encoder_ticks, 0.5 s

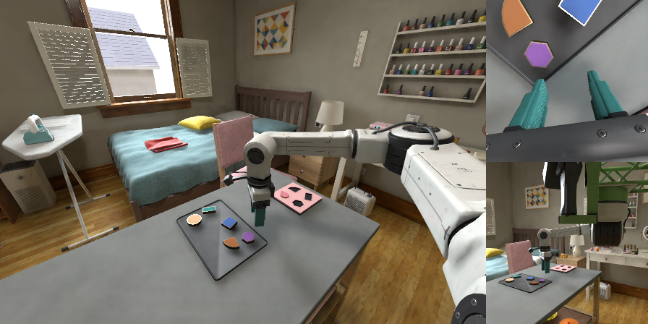R joints 91 91 -97 99 -90 83 -31, 679 -307 66, 0 -1 -100, 61 -79 1, 54. Torso joints 308. Base. Camera 488 115 481, 45 -78 -44, -87 -50 0
3088,3087,942,3170,1020,2987,1698,54,308,0,0,2048

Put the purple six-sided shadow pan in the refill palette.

3055,3082,933,3229,1009,2982,1654,54,308,0,0,2048
